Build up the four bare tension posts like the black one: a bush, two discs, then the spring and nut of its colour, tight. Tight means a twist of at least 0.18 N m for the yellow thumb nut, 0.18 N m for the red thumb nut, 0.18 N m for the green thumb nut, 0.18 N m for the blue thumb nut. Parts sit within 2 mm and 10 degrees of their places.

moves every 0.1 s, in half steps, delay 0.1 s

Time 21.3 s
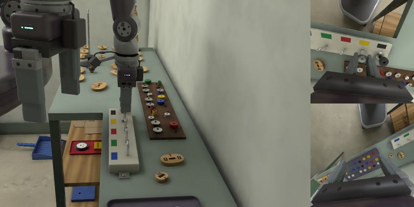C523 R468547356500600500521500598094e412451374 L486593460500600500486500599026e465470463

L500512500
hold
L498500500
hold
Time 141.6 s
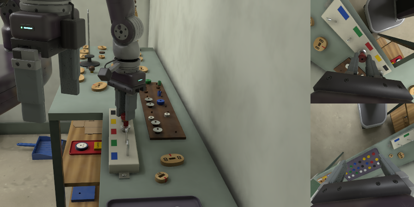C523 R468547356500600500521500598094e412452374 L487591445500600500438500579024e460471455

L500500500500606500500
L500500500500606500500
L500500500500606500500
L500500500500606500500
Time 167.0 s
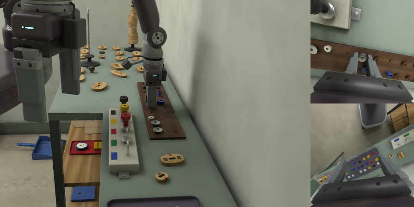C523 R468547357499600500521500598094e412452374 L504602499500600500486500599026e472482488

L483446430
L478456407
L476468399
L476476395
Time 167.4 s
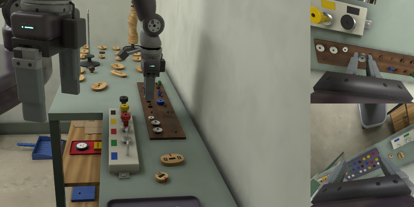C523 R468547356499600500521500598094e412452374 L501592484500600501486499599026e467473477

L475480393
L475482393
L475486393
L475488391
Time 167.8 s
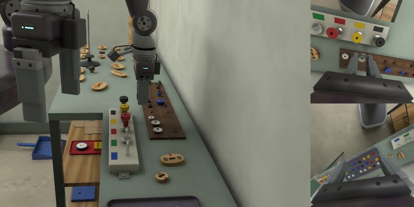C523 R468547356499600500521500598094e412452374 L497588462500600501486499599026e462470464

L475490393
L476494399
L478498407
L481502420
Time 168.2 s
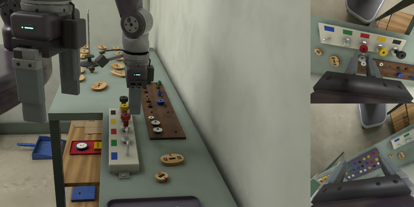C523 R468547356500600500521500598094e412452374 L492587441500600501486499599026e459470452

L484506436
L490512461
L495516487
L498512498
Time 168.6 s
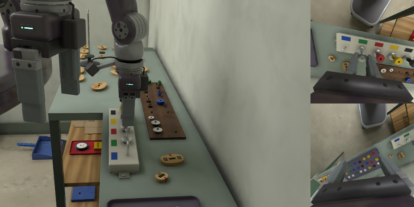C523 R468547356500600500521500598094e412452374 L490588429500600500486500599026e459472447

hold
hold
hold
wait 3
L498504500
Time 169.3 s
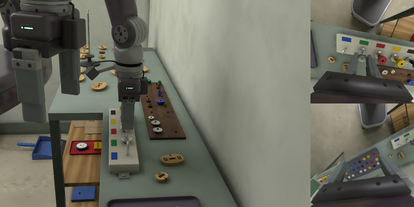C523 R468547356500600500521500598094e412452374 L490590429500600500486500599026e459472447

L498510500
L500516502
L500518502
L498518500
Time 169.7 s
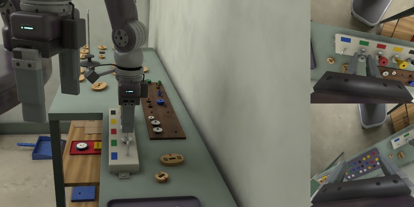C523 R468547356500600500521500598094e412452374 L490592429500600500486500599026e460474446

L498512500
L498506500
hold
hold
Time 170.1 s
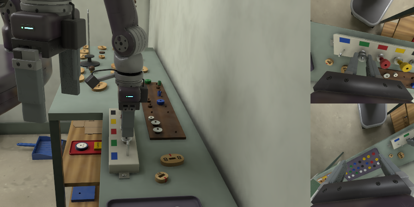C523 R468547356500600500521500598094e412452374 L490595429500600500486500599026e462476445

hold
L498508502
L498520502
L498520500
L498512500500500500510
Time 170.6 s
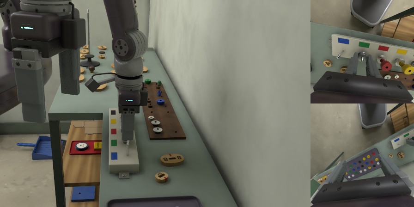C523 R468547356500600500521500598094e412452374 L490598429500600500486500599026e463477444

hold
hold
hold
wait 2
L498476500
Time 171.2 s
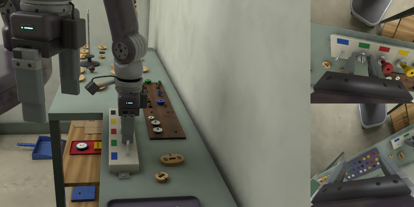C523 R468547356500600500521500598094e412452374 L490599429500600500486500599036e464478444

L499450504
L502424518500506498500
L506416538500512500489
L511434569500516500500
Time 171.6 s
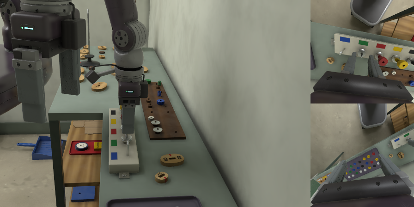C523 R468547356500600500521500598094e412452374 L490588432501600499489501599036e457469450

L516462597500516502500
L520484612502516502500
L520494614502516500500
L520500612502516500500
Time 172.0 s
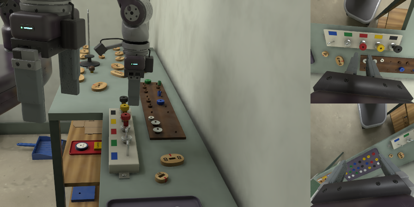C523 R468547356500600500521500598094e412452374 L494580451500600499501501600025e456465462

L518504615502516500500
L518508615502516500500
L520512614502516500500
L520514614502516500500
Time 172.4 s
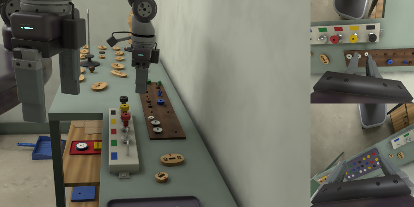C523 R468547356500600500521500598094e412452374 L498581475500600499512501599025e460467475

L520514612502516500500
L520516612502516500500
L518518613504516499500
L518520615504516499500
